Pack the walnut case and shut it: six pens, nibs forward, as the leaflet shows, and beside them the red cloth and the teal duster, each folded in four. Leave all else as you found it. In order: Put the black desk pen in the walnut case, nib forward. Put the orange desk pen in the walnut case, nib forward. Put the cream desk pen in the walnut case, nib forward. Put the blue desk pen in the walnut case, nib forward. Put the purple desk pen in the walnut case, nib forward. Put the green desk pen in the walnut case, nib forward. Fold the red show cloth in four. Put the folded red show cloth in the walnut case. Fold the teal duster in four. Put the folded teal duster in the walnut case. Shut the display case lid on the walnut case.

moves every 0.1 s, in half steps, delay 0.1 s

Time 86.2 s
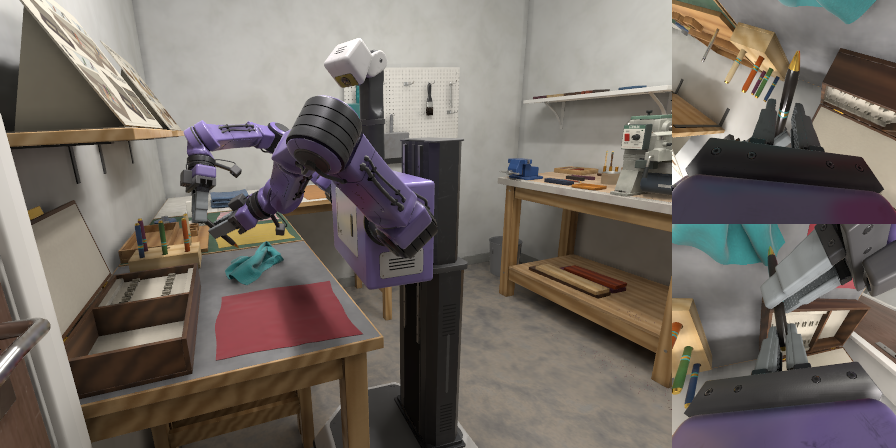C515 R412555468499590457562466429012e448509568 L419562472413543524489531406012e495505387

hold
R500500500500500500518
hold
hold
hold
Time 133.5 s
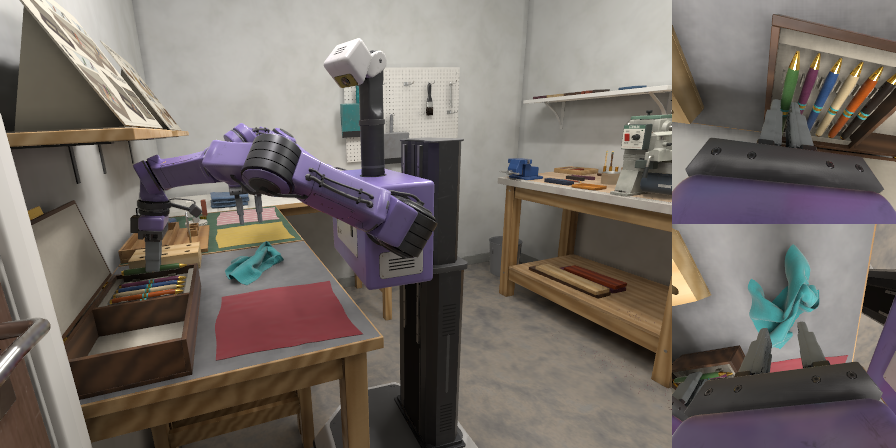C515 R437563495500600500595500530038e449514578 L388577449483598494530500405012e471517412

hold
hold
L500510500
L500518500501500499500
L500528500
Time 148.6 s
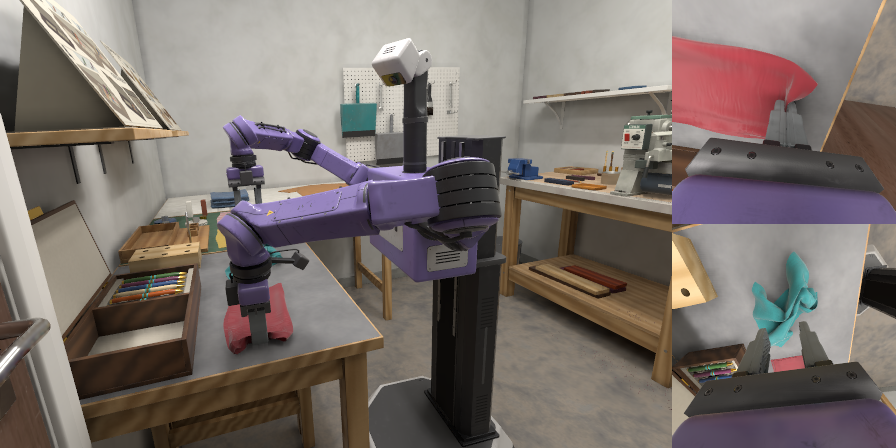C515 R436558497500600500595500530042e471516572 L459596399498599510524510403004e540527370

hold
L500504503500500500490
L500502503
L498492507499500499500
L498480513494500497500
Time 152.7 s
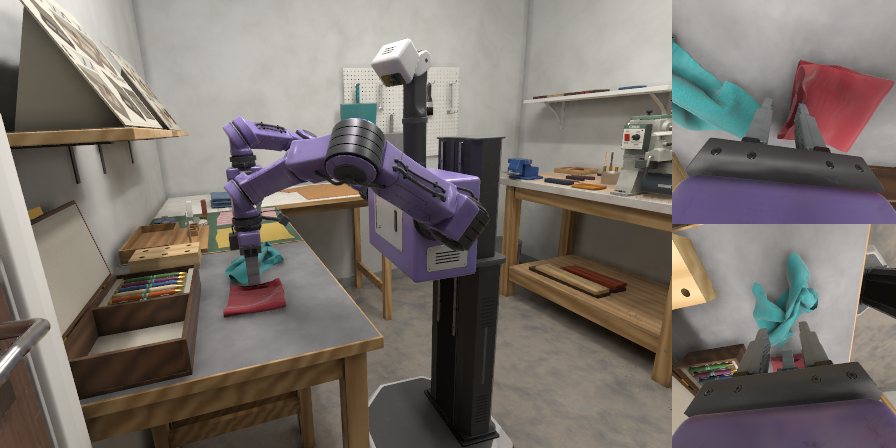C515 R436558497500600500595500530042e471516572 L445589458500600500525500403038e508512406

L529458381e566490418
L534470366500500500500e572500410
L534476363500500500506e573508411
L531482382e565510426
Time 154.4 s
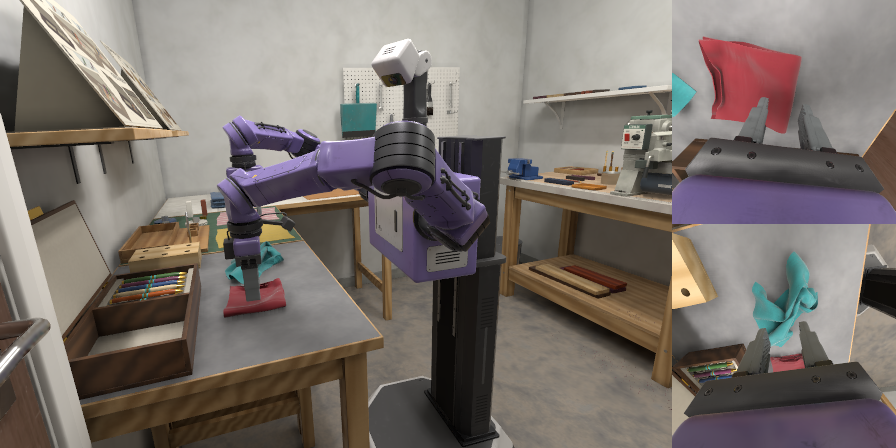C515 R436558497500600500595500530042e471516572 L451588428499600505522505402044e522516385

L499542501
L500530500
L500520503
L500510506500500500489
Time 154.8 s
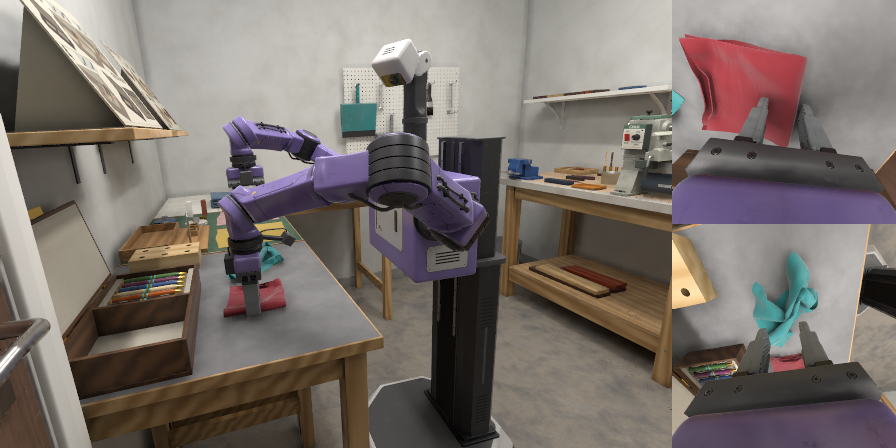C515 R436558497500600500595500530042e471516572 L450595428499600506521506402044e521519384

L498504513503500500500
L498502515503500500483
L496504520506500500500
L496504520507500502490
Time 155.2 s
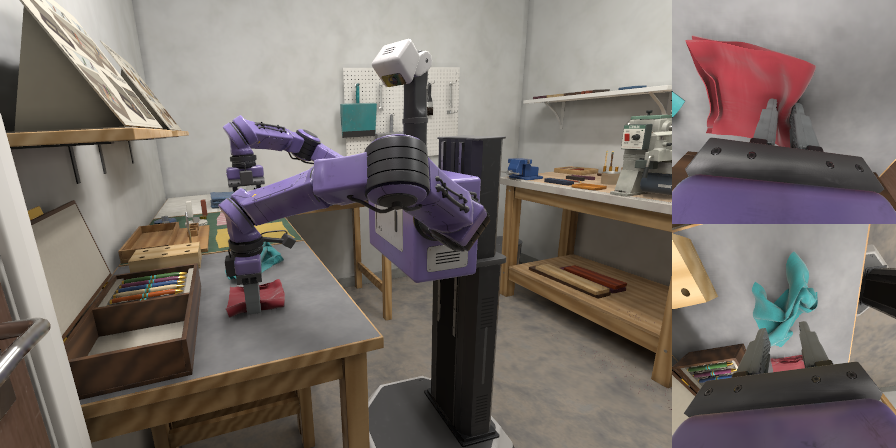C515 R436558497500600500595500530042e471516572 L450595430498600507521507402022e521519384

L498504521
L498504521504500502494
L498504518503500500494
L498504515
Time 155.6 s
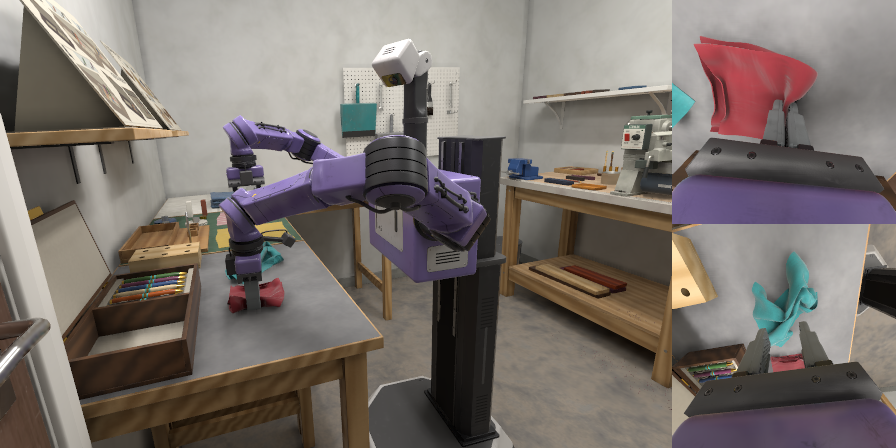C515 R436558497500600500595500530042e471516572 L450595433497599510521510403007e520519385

L497504511
hold
L498504504
L500502503499502499500
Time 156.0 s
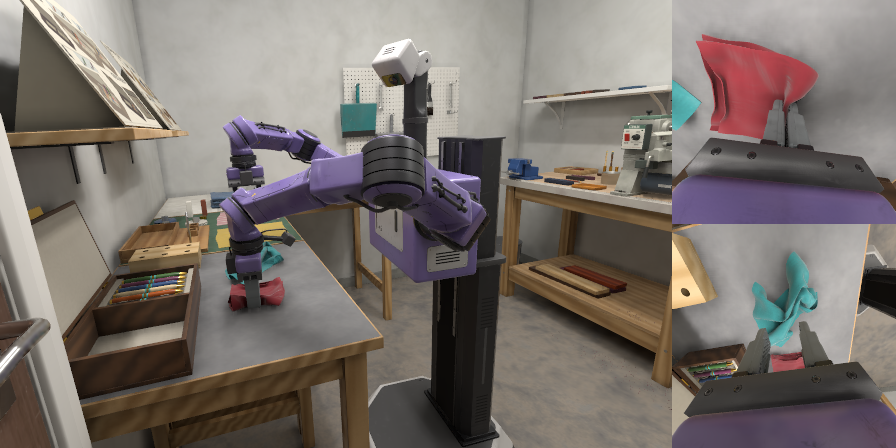C515 R436558497500600500595500530042e471516572 L449595434498599510521511403007e519519385

L501488499496510498500
L503472494492522500500
L503444486487540501500e506488503
L502422476483560502500e510484502
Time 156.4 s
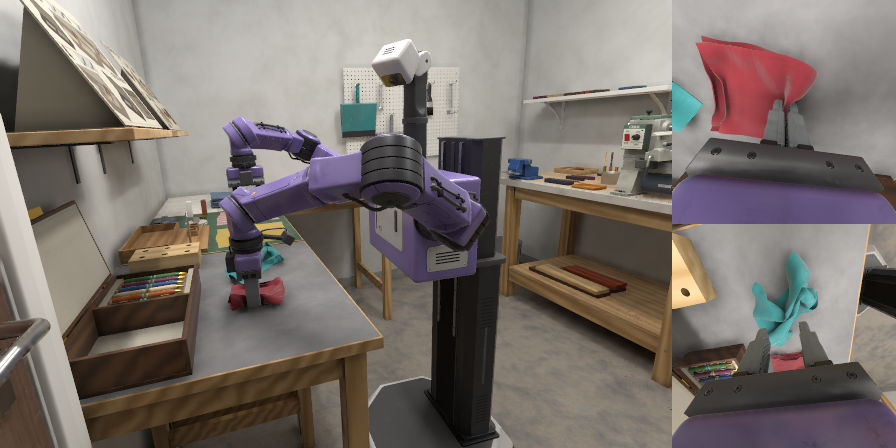C515 R436558497500600500595500530042e471516572 L449594434499600508515508402007e519518386

L499414457479578503500e514490495
L493420442479590506500e519498485
L488434427480598508500e524510476
L482446419483600511500e526522466
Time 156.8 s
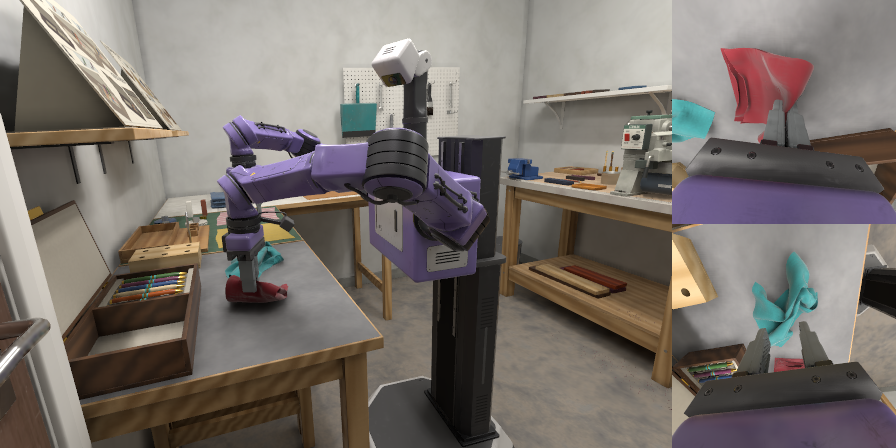C515 R436558497500600500595500530042e471516572 L449582428498600499477499403007e522517384

L480454413483602511500e530530459
L478456411482604513500
L480458413482604513500
L480460416484600512500
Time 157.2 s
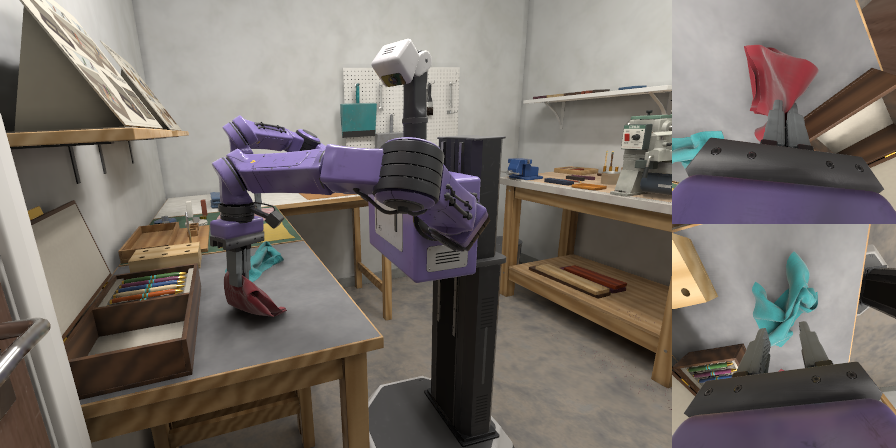C515 R436558497500600500595500530042e471516572 L446575416490599494432489428007e527522378

L483466428485584511500
L487474444488566508500
L492482464493542507500
hold
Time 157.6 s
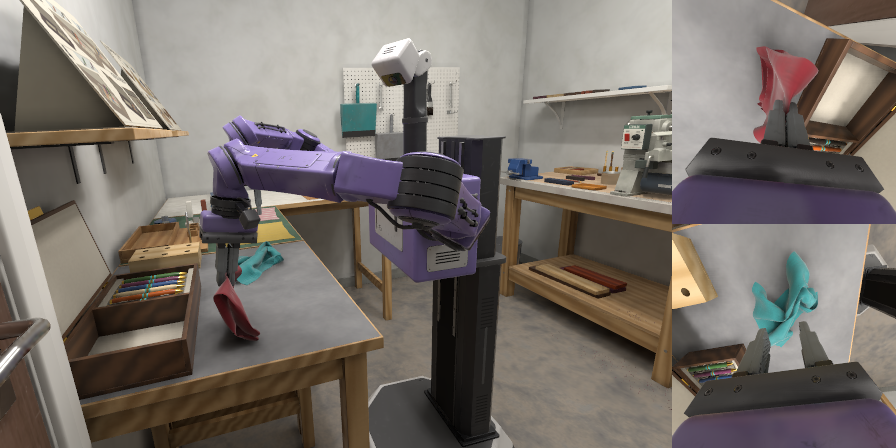C515 R436558497500600500595500530042e471516572 L444569405481598493408480466007e530525375

hold
hold
hold
hold
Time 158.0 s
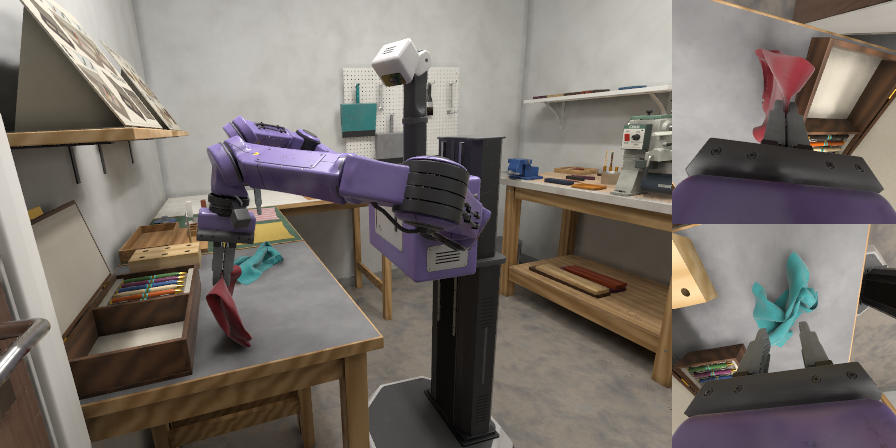C515 R436558497500600500595500530042e471516572 L443569404480598494407479470007e531526374

R496504501500510500500 L480504493497500506500e492510500
R491510505500522500500 L455508487494500514500e484518501
R483520508500546500500 L420514475490500525500
R473530512500568500500 L392520468490500534500
R467538514500588500500e504496502 L380528464490500531500
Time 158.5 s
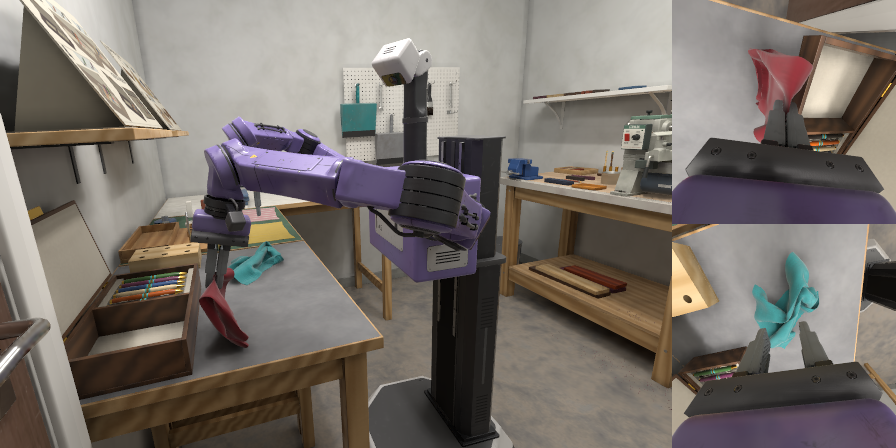C515 R434561498500600500599500514042e471515572 L435570401471595490409470471007e528528375

R462542518500598500500e503496500 L378534462492500527500
R461544520500602500500e503496500 L384540462
R461546520500604500500e503494497 L390546466497500508500
R460546518500606500500e503492494 L399552467500500503500
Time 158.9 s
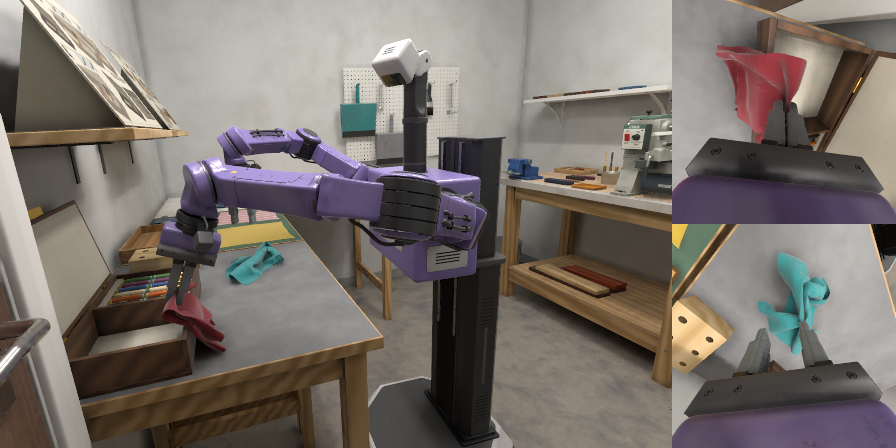C515 R429567500500600500593500464042e472515572 L418576395462592487413460472007e519532379

R460546518500606500500e503492492 L411556471
R460544518500604500500e502494490 L423562475501500499500
R462542518500598500500e500494489 L434562479
R470534514500580500500e500496489 L440556482
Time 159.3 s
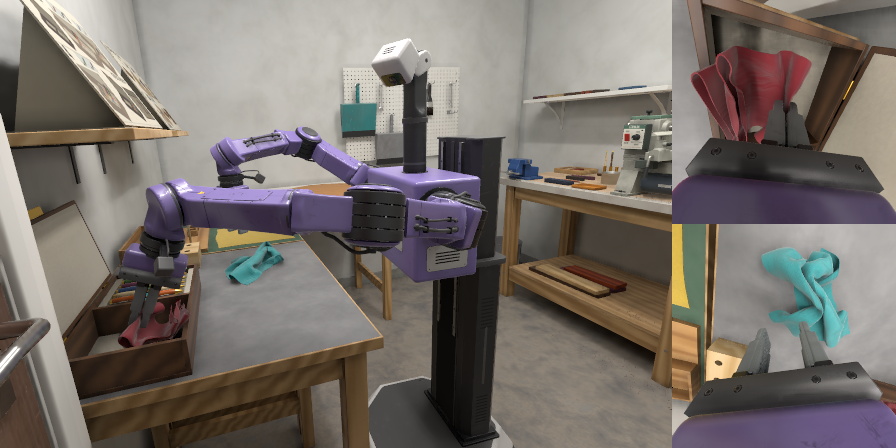C515 R423573503500600500567500425042e472514571 L406583392463592488413461472007e509537386

R478526512501560501500e500496492 L443544482500500500500
R487514507501538501500 L451532485
L459520488500500500525
L471510492
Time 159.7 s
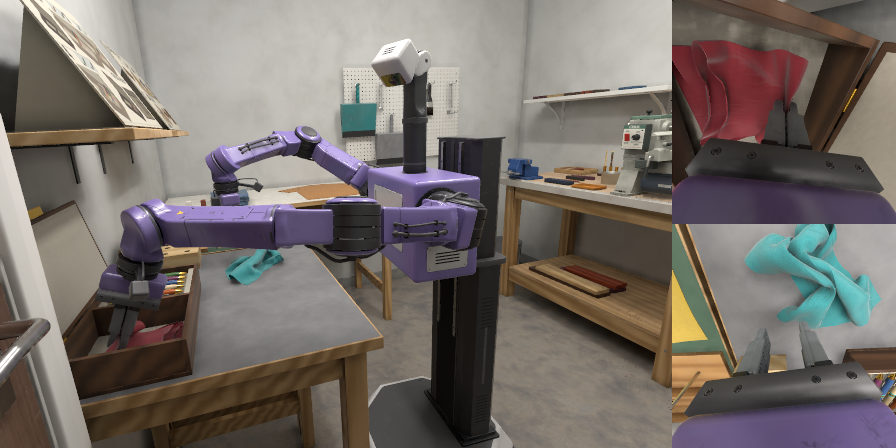C515 R420577504500600500539500408042e472513570 L398590389463592488412462472015e502542393

R500500500 L478504493
L480502493
L482498495499500501500
L489478497497500506500
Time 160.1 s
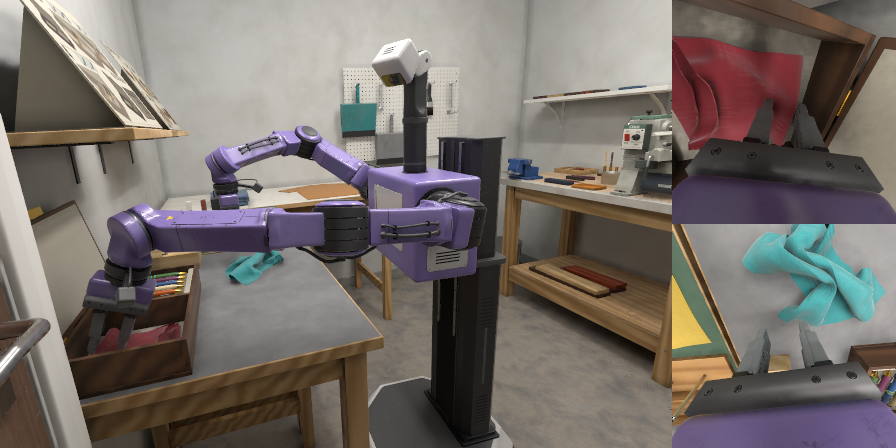C515 R420577504500600501538501407042e472513569 L394591388463592488412462472032e498543398

L499454501497500511500
L513424505495500518500
L529404514492498524500e560450429
L548398532493498525500
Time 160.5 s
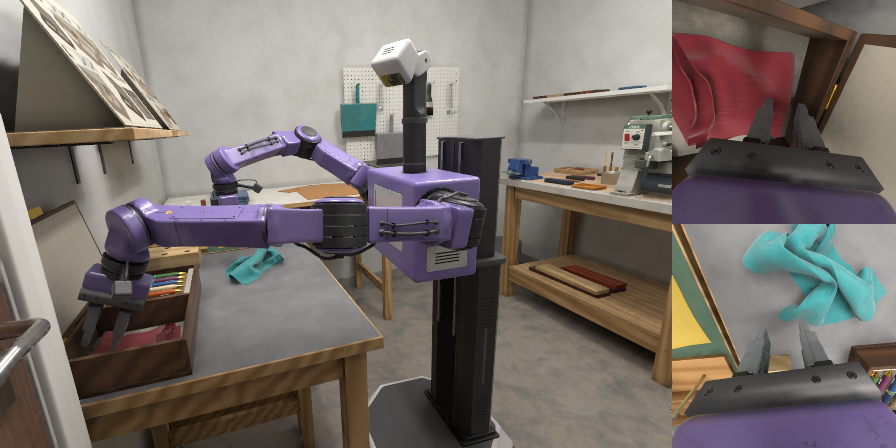C515 R420577504500600501538501407042e472513569 L394584388458590486414456472032e502539394

L561404552495494524500
L572428578499486514500
L573456601507476502500
L571484619513468488500e508456514
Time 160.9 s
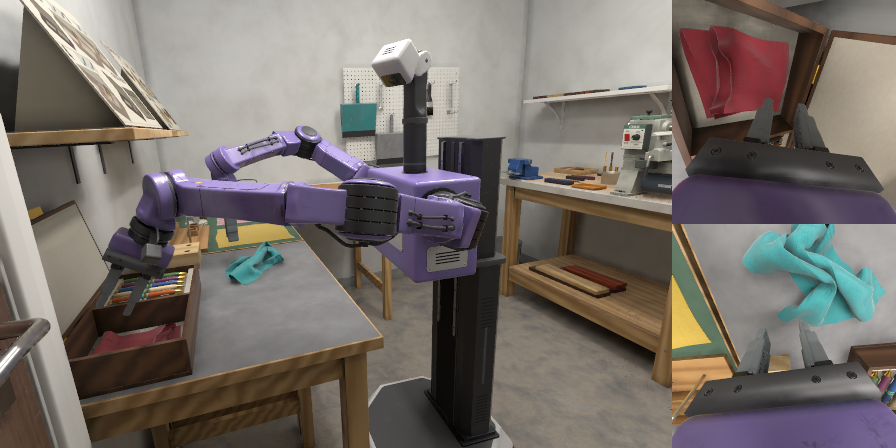C515 R420577504500600501538501407042e472513569 L404570397449584482422446469032e513530385

L567504629519462480504e487462533
L565514636521460475500e475464547
L563518637521460473500e471466557
L563518640521460473500e468468562
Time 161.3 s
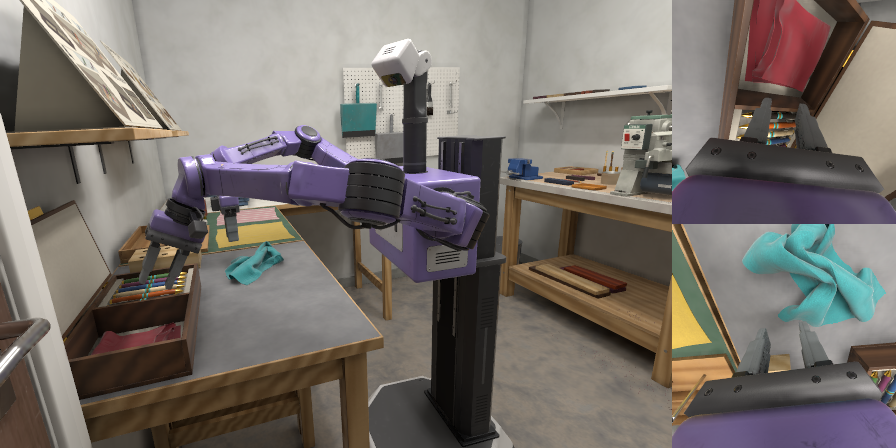C515 R420577504500600501538501407042e472513569 L412570414460590482424456452036e511525390

L563518640522458471500
L563518640522458471500
L563520640524458473500
L563518640524458473500
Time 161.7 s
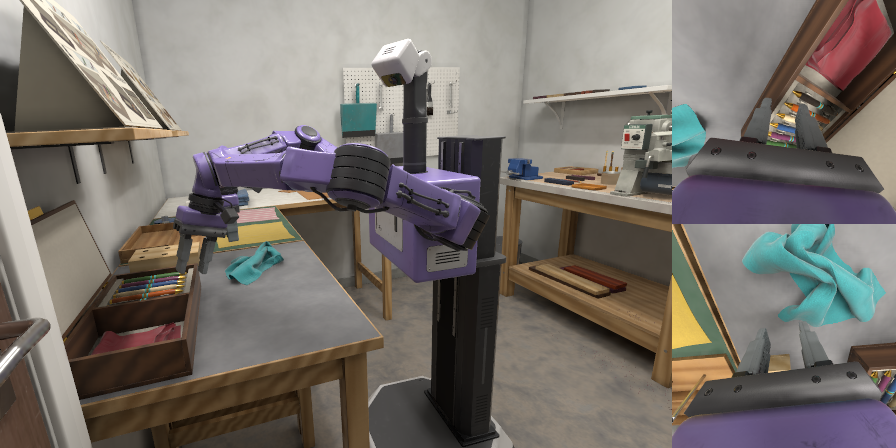C515 R420577504500600501538501407042e472513569 L423573437478596486433474430036e506520400

L563518640522460474500e474484567
L562516639522460474500e474490567
L558514631521462475506e476496560
L548512608518468478500
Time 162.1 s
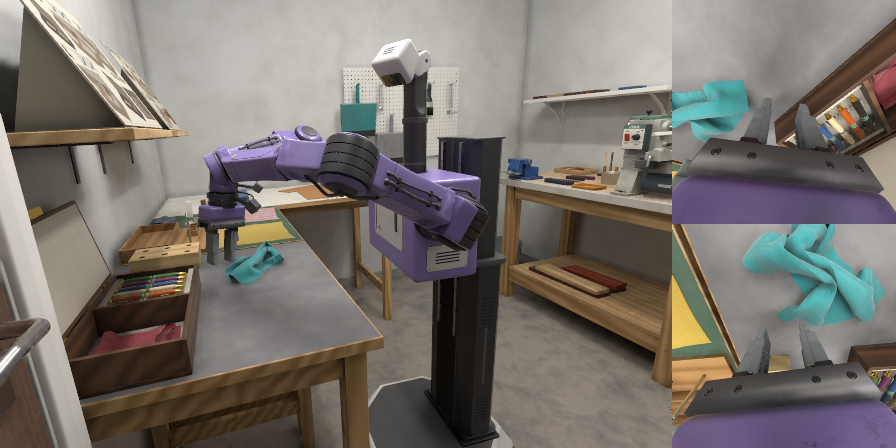C515 R420577504500600501538501408042e472513569 L432576458492600494447491416037e502518410

L536508581515476484500
L523506549
hold
hold
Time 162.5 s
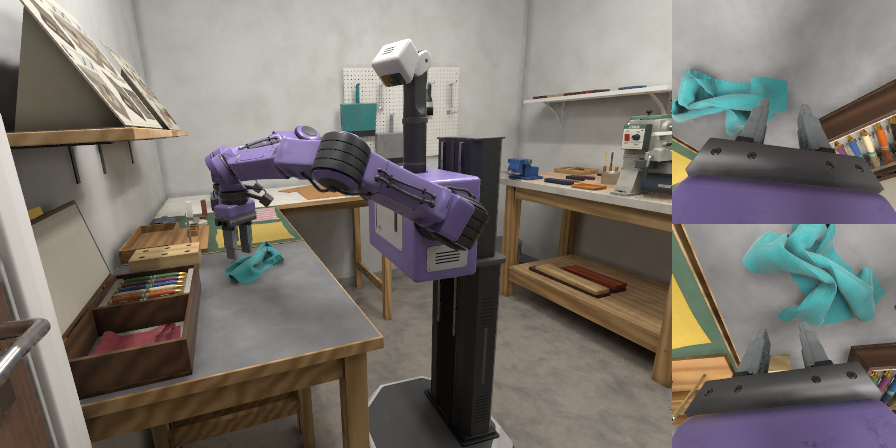C515 R420577504500600501538501407042e472513569 L436577467499600499455499411042e501517414

L501500504
hold
hold
hold
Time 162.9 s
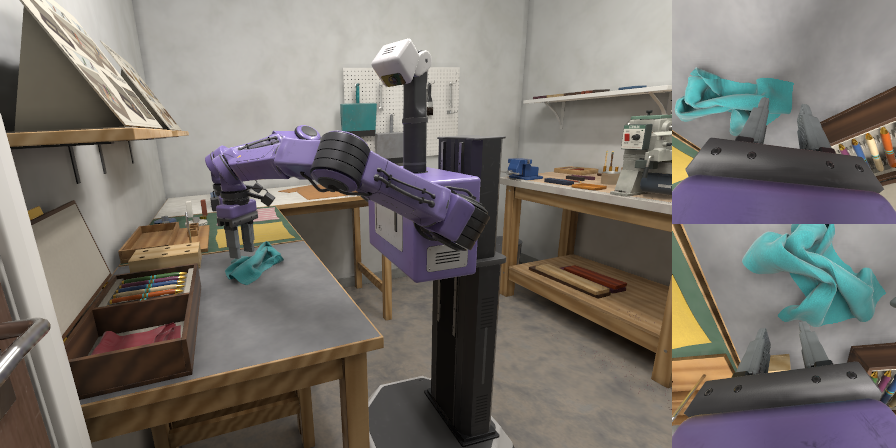C515 R420577504500600501538501407042e472513569 L436577468500600500456500410042e501517415

hold
R500522500497500500500 L501522499501500499500
R501546499496500498500 L501546499
R500576497 L501574499503498497500
R500590497496500498500 L501590499503498497500e485538487
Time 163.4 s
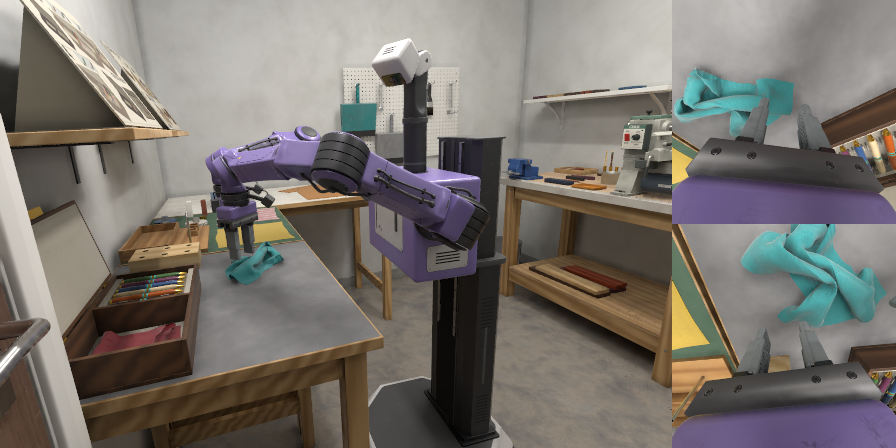C515 R420582504500600499538499408042e471515570 L436582468500600501456501410042e500519414

R500586497 L501584499e485538487
R501570499 L501570499
R501550499 L501550499
R500534500 L500536500
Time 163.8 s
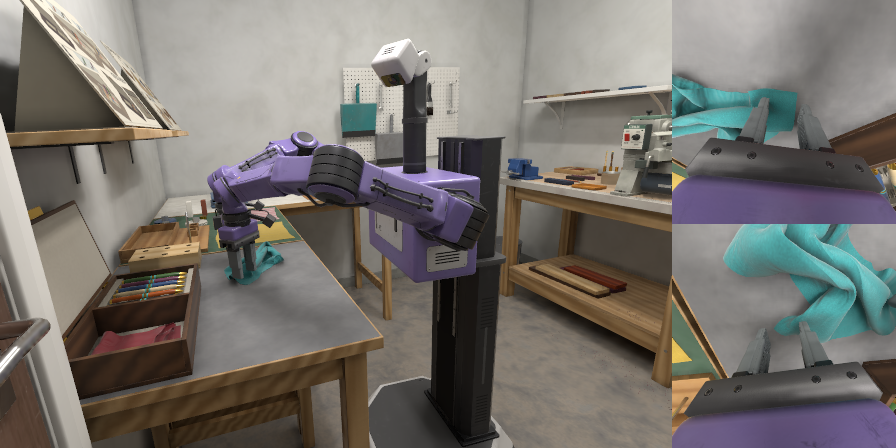C515 R420592504501600498538498408042e468519570 L436593468501600502456502410042e498524412

R501522499 L500520500
R500512500500500500489e496510504 L501512501500500500490
R501504499
R501504499499500499484 L501504501501500499490
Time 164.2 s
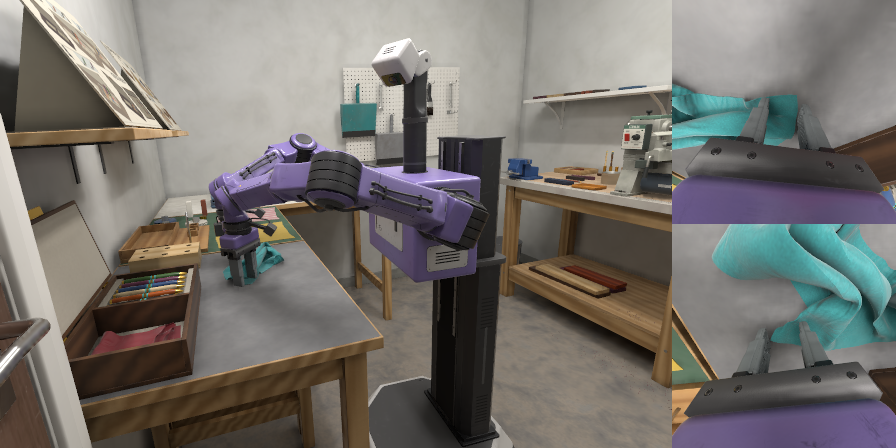C515 R420595504501600498538497408031e468520570 L437596468501600502456502410032e497525412

R500504497 L500504503501500499490
R500504497497500500490 L500504503503500497490
R500504497496500498500 L501504501504500499490
R500504497494500497494 L501504501506500497492
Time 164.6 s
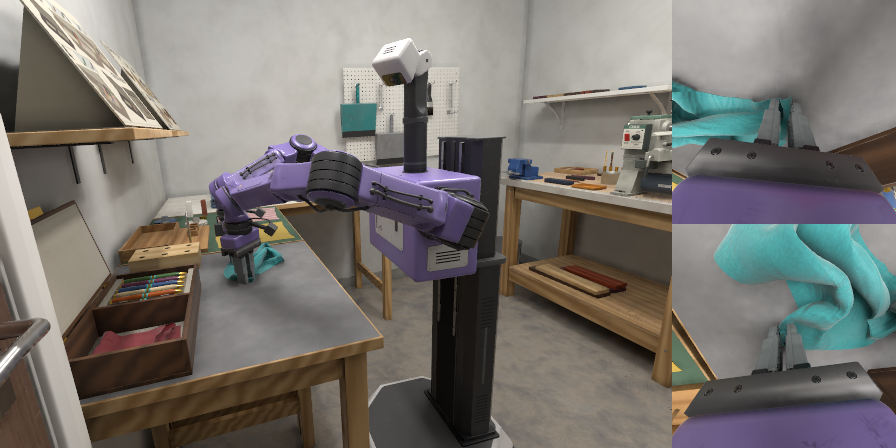C515 R420595503501600497538496408011e468520571 L437596469502600503456503410012e497525412

R500506497490500495494 L501504501509500495494
R500506497487500495500 L501504501510500493500
R500506497 L500504503
R500506497 L500504503
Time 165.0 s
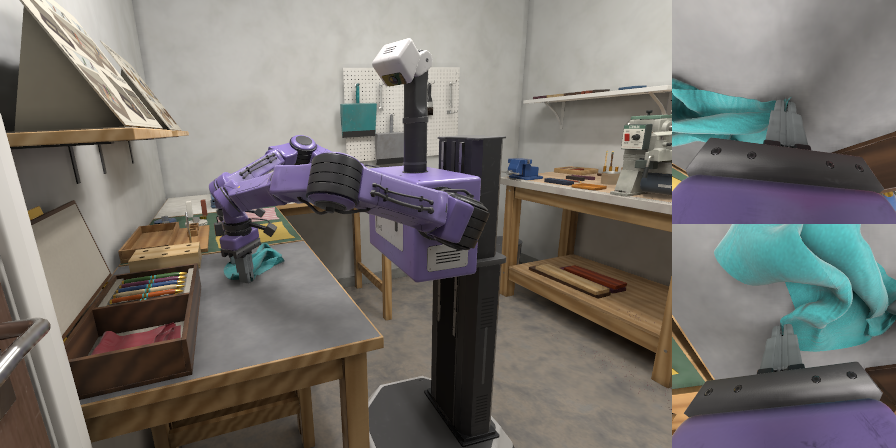C515 R420595503503600491538491408003e468522573 L437596469504600508457509410003e497526411

R502506496 L501504504503500497500
R500502494500498500500 L501500501
R500484492501490501500 L500482494499504501500
R501458486504480507500 L502458485496510504500
